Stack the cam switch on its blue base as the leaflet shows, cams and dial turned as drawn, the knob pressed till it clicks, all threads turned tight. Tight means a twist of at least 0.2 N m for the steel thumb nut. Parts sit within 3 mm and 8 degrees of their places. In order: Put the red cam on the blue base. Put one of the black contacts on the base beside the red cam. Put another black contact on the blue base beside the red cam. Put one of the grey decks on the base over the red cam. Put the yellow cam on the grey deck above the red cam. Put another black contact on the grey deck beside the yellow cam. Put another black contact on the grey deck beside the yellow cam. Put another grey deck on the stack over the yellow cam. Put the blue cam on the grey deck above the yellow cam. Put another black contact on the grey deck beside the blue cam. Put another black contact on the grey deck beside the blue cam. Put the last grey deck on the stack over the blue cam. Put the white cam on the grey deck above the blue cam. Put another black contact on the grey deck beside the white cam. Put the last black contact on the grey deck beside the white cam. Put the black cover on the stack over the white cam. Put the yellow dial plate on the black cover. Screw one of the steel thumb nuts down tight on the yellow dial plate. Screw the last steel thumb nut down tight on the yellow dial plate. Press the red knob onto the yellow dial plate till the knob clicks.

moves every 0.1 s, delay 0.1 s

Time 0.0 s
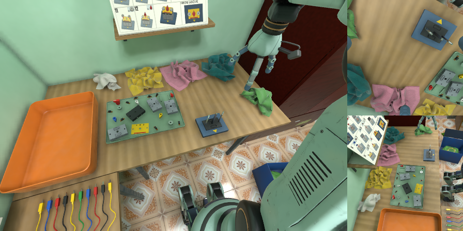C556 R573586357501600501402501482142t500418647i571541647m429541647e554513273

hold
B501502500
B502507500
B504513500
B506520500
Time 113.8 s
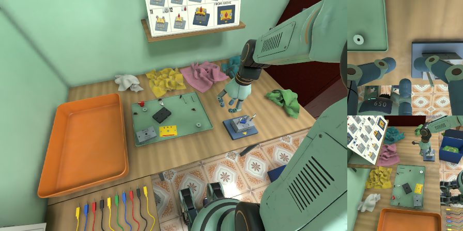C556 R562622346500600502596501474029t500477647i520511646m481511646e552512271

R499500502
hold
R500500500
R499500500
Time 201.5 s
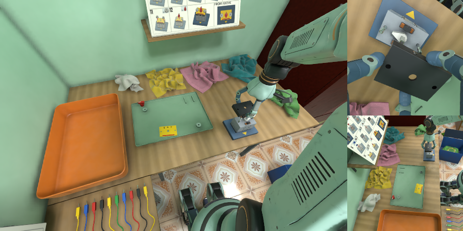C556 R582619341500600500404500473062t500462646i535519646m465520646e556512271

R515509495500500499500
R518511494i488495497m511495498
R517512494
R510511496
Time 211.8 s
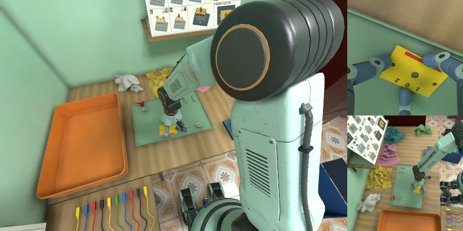C556 R498655335500600500401500489052t500471647i529517647m465519646e529525289

Ri494496498m507497499
Rt500504499
hold
hold
R500492500
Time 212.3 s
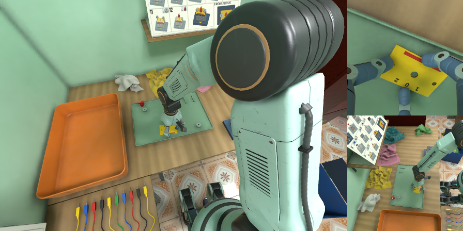C556 R498655335500600500401500489049t500474646i530516647m466518646e529525289

R502482500
R510476501
R522474502500499500500
R538475503500498500500
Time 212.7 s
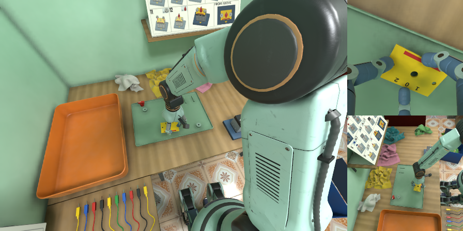C556 R502647335500600500401500489049t500474646i530516647m466518646e532522285

R552477503500497500500
R558478503500497500500
R560478503500497499500
R561477504500497499500
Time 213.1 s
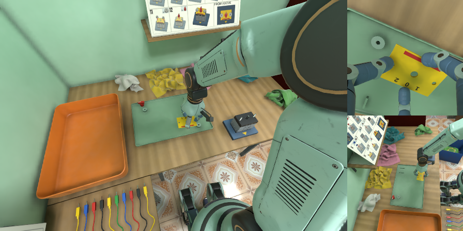C556 R524636336499600501401499485049t500474646i530515647m466518646e542515277

R560477504499497499500
R561477504499497499500
R561477504500497499500
R561477504500497499500
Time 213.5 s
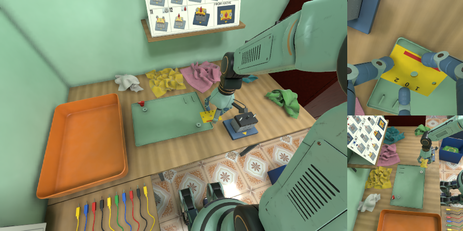C556 R551626338499600500402499480049t500474646i530515647m466518646e550512269

R561478504500497499500
R558479505500497498500
R551482504500497498500
R540489503
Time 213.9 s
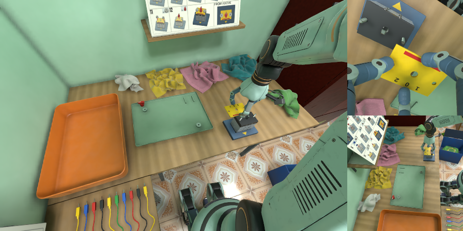C556 R577616339500600500403500476049t500474646i530515647m466518646e553511267

R525496502500499499500
R512499501
hold
hold
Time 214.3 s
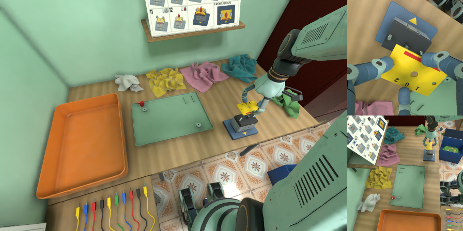C556 R586614340500600500403500474049t500474646i530515647m466518646e556511269

hold
R504508500
R508515498
R510518497
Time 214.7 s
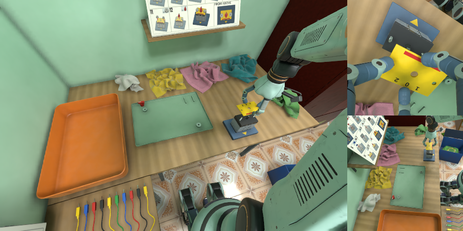C556 R587617340501600500403501474049t500474646i530515647m466518646e556512270

R510519497
R507517497
R505513498
R502510499
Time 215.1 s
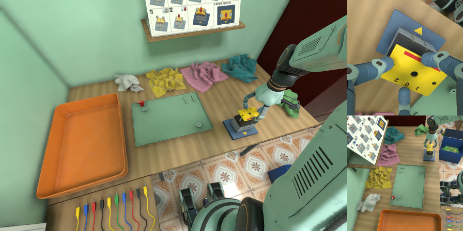C556 R591624338501600500403501474049t500474646i530515647m466518646e559513273

R501508500500501500500
R500506500
R500505500
Rm506498499
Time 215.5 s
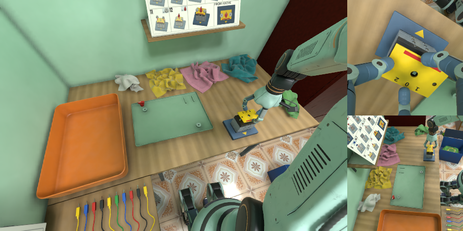C556 R591628338501600500403501475048t500475646i530515647m466518646e560514275

R500501500
hold
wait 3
R500505500
R500510500
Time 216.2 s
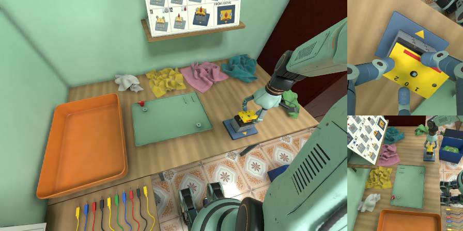C556 R591628338501600500403501475047t500476645i530514647m466517646e560514275

R499511500t500501500
R499511500
R499511500
hold
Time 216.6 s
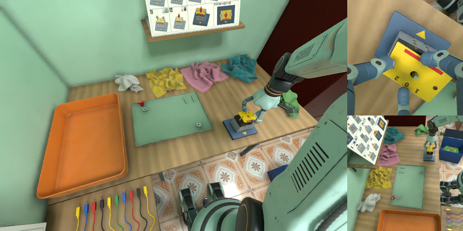C556 R592630339501600501403501475049t500473646i530514646m467517645e560515277

hold
hold
hold
hold
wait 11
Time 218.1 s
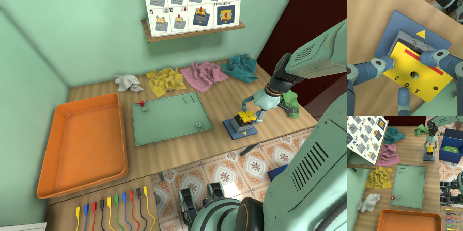C556 R592630339500600501403500475049t500473646i531512645m467516645e560515277

hold
hold
hold
hold
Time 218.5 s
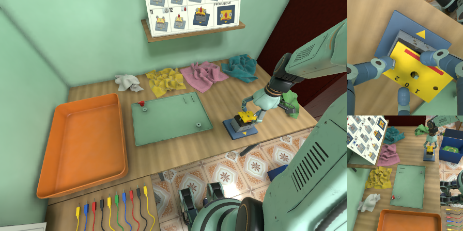C556 R592630339500600501403500475048t500473646i531512645m467516645e560515277

hold
hold
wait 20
R499505499
R499501499
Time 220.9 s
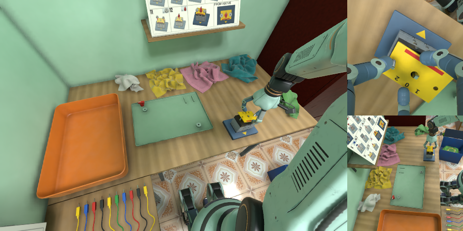C556 R592630339500600501403500475048t500473646i531512645m467516645e560515277

hold
hold
R499502500
hold
hold
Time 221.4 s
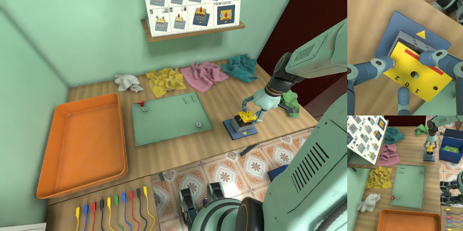C556 R592630338500600501403501475048t500473646i530512646m467517646e560515276

hold
Ri494500499
Rt500499499i497502499m503501500
Rt500489500i504506500m498504500
Rt500482501i510510501m493507501
Rt500483501i511510501m491507501
Ri509509500m492506501
Ri503504500m496503500
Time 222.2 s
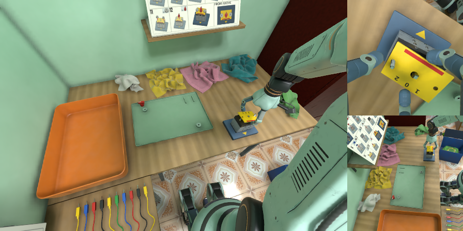C556 R591630338501600500403501475071t500457647i538520647m462522646e560515277

Rm499501500
R500499500m501500500
R500493500
R500486500
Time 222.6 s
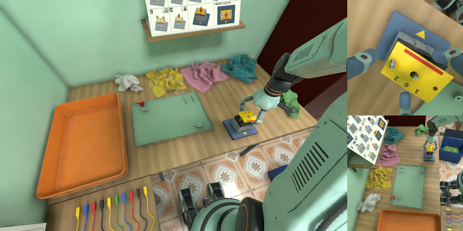C556 R591630338501600500403501475079t500453647i541524647m458524647e560515277

R499485500500506502500
R499487500499515504500
R498493500497525505500
R497498500495532507500
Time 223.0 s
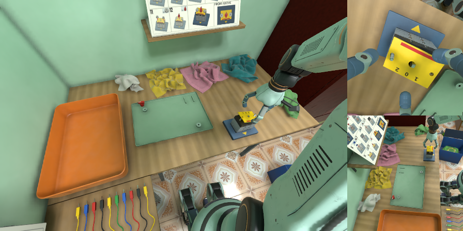C556 R591624338497600500400497491079t500453647i541524647m459524647e559514274

R497499500494535508500
R496500499493536508500
R496500499492534507500
R497500500491532507500
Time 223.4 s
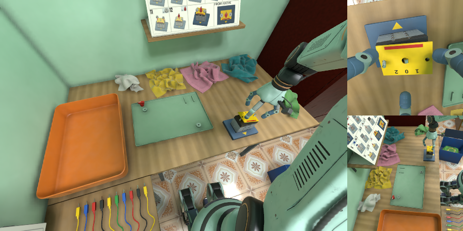C556 R589623338484599495411487543079t500453647i541524647m459524647e562515277

R497503500493524505500
R497507499495515503500
R498505499498507501500
R499502500
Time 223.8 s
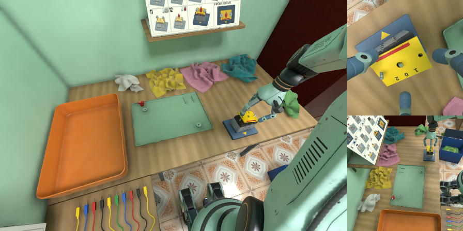C556 R587625337476597493430488570079t500453647i541524647m459524647e565517280

hold
hold
R499505499
R498510499
R497512499
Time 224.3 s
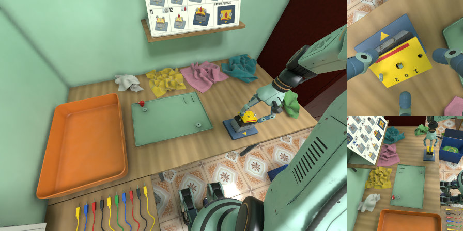C556 R587626337476597493430487571079t500453647i541524647m459524647e565517280

R498510499
R499506500
hold
hold
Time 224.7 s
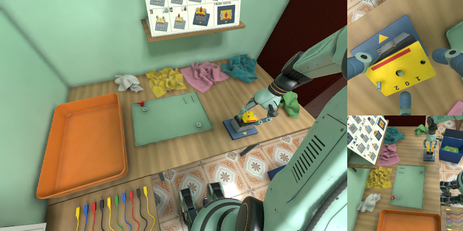C556 R586630337476597493430487571079t500453647i541524647m459524647e565518282

Rt500505500i496497500m504497500
hold
Rt500505500i496497500m504497500
Rt500506500i496498500m504497500
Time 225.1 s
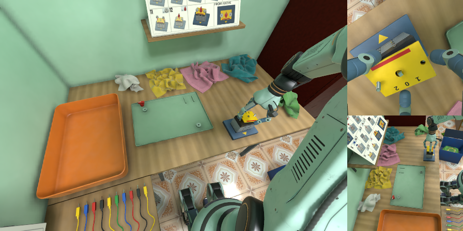C556 R586630337476597493430487571071t500457647i538522647m462522647e565518282

Rt500506500i495498500m505498500
Rt500501500i495498500m505498500
Rt500503499i498499499m502498499
R500500500t500507498i494496498m506495498
Rt500508498i493495498m507495498
hold
Rt500506499i494496499
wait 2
R500499500500500499500
R499499499501499497500
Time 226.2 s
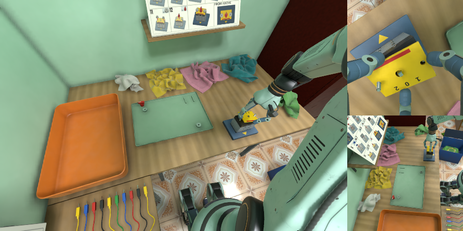C556 R586630337476597493430487571063t500461647i535520646m465520646e565518282

R499499499502499496500
R499498500502500495500
R498499500501500495500t500505499i493496499m506496499
R499499499501500495500m506496499
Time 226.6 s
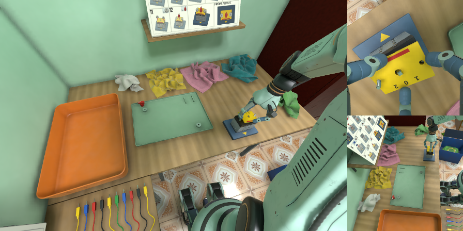C556 R586629337481598495429490570056t500466646i533519646m468519646e563517279

R499499499502500494500i493496499
R499499500502500494500
R500499500501500494500t500503500i492496499m504497500
R500499500501500495500t500503500m503498500
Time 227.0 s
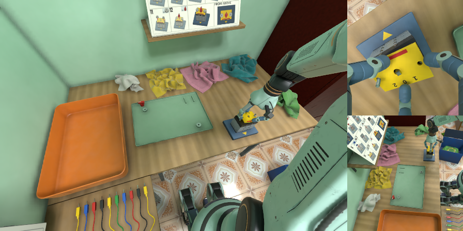C556 R585629337489599497428494570048t500469645i531517646m473515645e560515276

R500500500501500497500
R501500500
Ri493496498
R500500500
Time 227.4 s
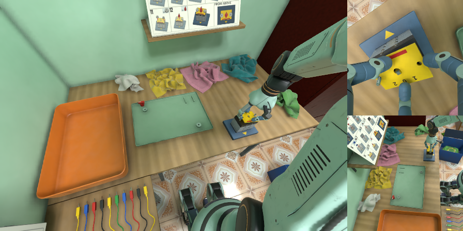C556 R585628337494600498428497570044t500472645i530517646m476513645e559514275

hold
Rt500503500i492495499m502499500
Ri492496499
hold
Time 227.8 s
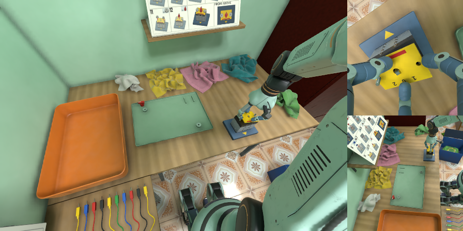C556 R585628336494600498428497570041t500474645i529516646m477513645e559514275

R502501501
Ri493496498
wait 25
Rt500495501i497499499m496503501
Rt500485502i506503500m487508502
Rt500479501i511507500m482510501
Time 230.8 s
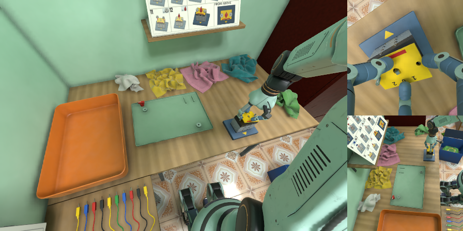C556 R585628337494600498428497570043t500472646i530517646m476514645e559514275

Ri511507500m485508500
Rm491505500
Rt500497500i503502500
hold
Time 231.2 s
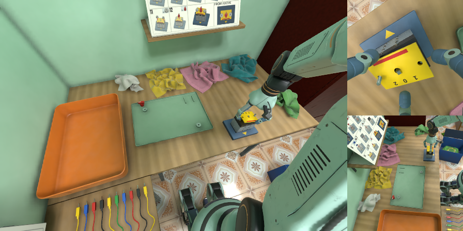C556 R585628337494600498428497570077t500453646i540524646m460523646e559514275

R500500500500500501500
R501500500499500504500
R503500501498500507500
R504501502497500512500
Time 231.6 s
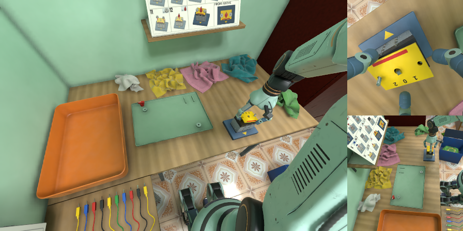C556 R585628337490599497428495570078t500453647i541524646m459523647e560514276

R505502502496500515500
R505502502496500514500
R504502502497501511500
R501505500498500507500
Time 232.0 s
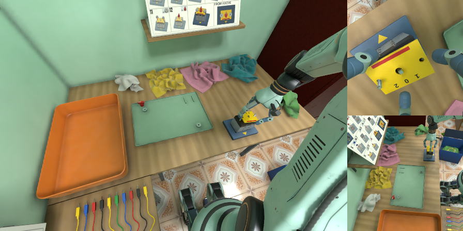C556 R587629337471595492431485570078t500453647i541524647m459524647e566518282

R499508499499500503500
R498506500
R499502500
hold
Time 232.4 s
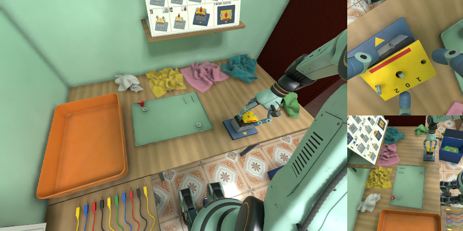C556 R586631337466594491432482571078t500453647i541524647m459524647e569521285

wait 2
Rt500505500i496497500m504498500
R500500499
Rt500505500i496497500m504498500
Rt500505500i496498500m504498500
Rt500505500i496498500m504498500
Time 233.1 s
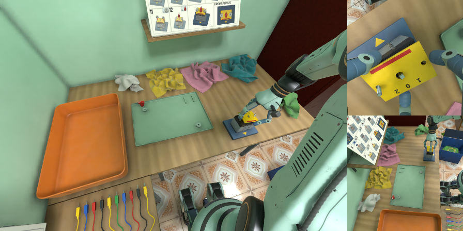C556 R586631337466594491432482571070t500458647i537521647m462522647e569521285

Rt500505500i499500500m504497500
Rt500503499i496498499
Rt500506498i491495498m508495498
Rt500509498i487492497m512493497
Ri488493497
hold
Rm510492497
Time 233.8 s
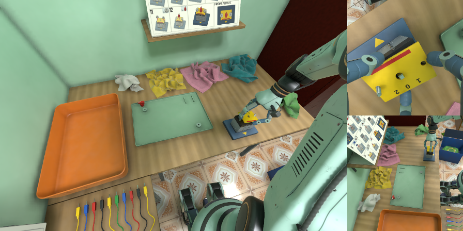C556 R586631337466594491432482571063t500461646i534520646m465521646e569521285

Ri490494498
hold
R500500501500500498500
R500500501500500497500
R500499500501500496500
R500498500501500496500
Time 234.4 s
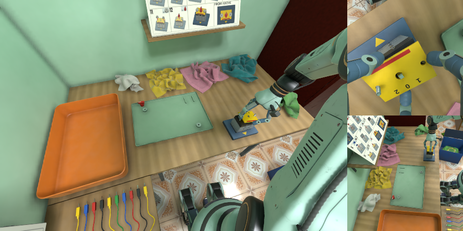C556 R586631337468594491431484571063t500461647i535520646m465521646e568520285

R500498500501500495500
R500498500502500494500
R499498500502500494500
R500498500501500494500
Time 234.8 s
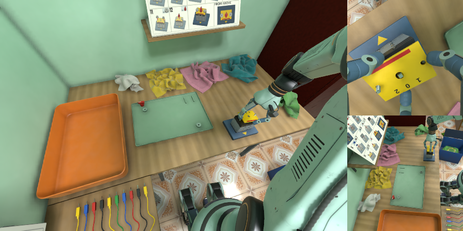C556 R586630337475596493430487571063t500461647i535520646m466521646e566518282

R500498500501500494500
R500499500502500495500i489495498m508491498
R500499500502500496500
R500499500501500497500t500508498i490495497m508495498
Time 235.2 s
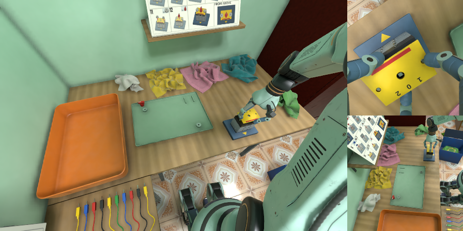C556 R586630337482598495430491571055t500464646i531517646m470518645e563517279

R500499500500500498500t500509498i488494497m508497499
Ri488493497m506498499
Rm504498500
Ri489494497m502499500
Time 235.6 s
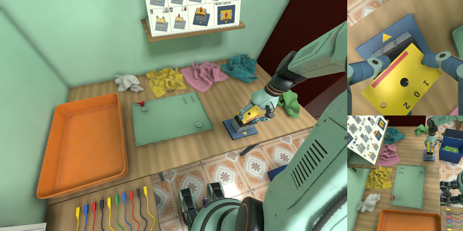C556 R586629336485599495429493570044t500471645i531517646m478513644e562516278

hold
R501500501500501502500
R502501501499502505500
R502502501498502507500
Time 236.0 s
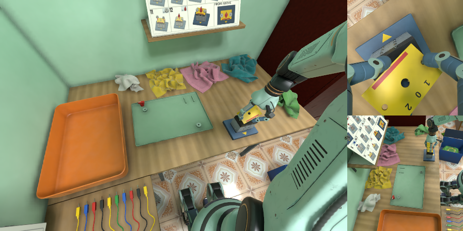C556 R586629336484599495430492571042t500471645i530517646m479512644e562516279

R502502501498502507500
R502501501498503506500
R502501501499503506500
R502502501499502507500
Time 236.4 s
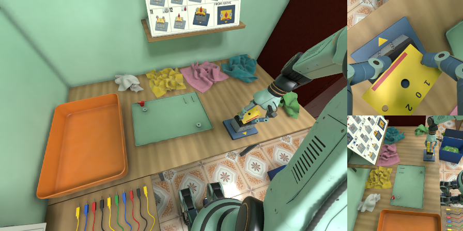C556 R586630336475596493433488573042t500471645i530516646m480512644e565518282

R502502501498502507500
R502501501498502507500
R502501501499502506500
R502501501499502504500
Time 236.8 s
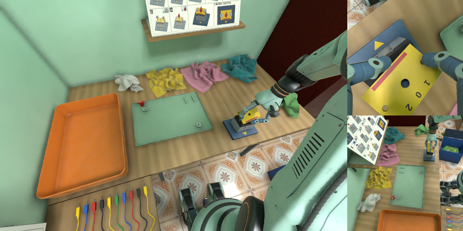C556 R586631336465593491437483575041t500471645i530516647m480512644e569520285

hold
hold
R501500501500501502500
R502501501499502504500
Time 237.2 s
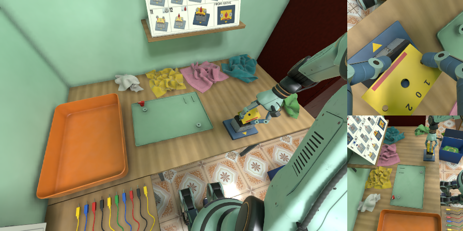C556 R586631336462592491438482577041t500471645i530516647m480512644e570521286

R502501501499502505500
R502501501499502505500
R502501501499502505500
R502501501499502505500
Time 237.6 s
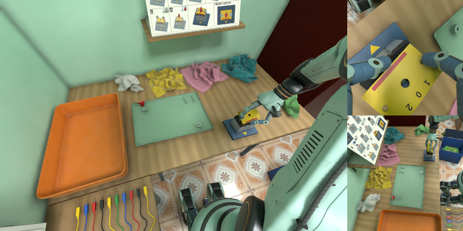C556 R586632336456589490441479578041t500471645i530516647m480512644e573523287

R502501501499503505500
R501501501499503505500
hold
R501500501
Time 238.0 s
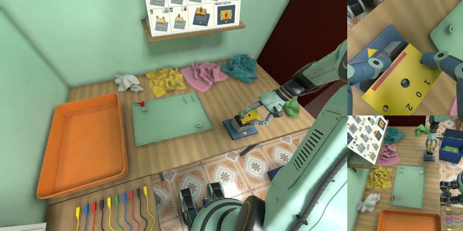C556 R586632336449586490445477580041t500471645i530515647m481512643e575525289

hold
hold
R501500501500501502500
hold
R501501501499502502500
